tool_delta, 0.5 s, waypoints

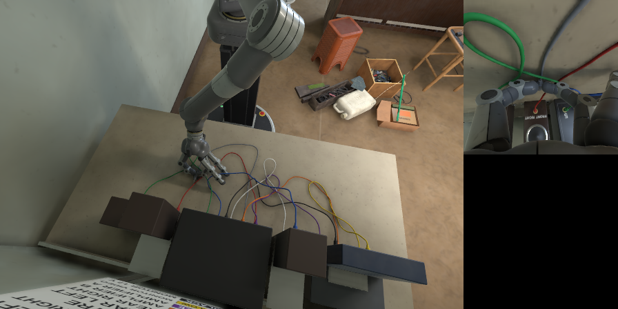R -151 855 317, -5 81 -58, 96 -12 -25, 5, tips 0 -17 158, 30 125 157, 0 12 161, -30 125 157. Base. Camera 863, 0 90 43, 100 0 0

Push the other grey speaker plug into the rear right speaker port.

R501501501500500500495t500504498i500490508m500490495r500492507 B500500500
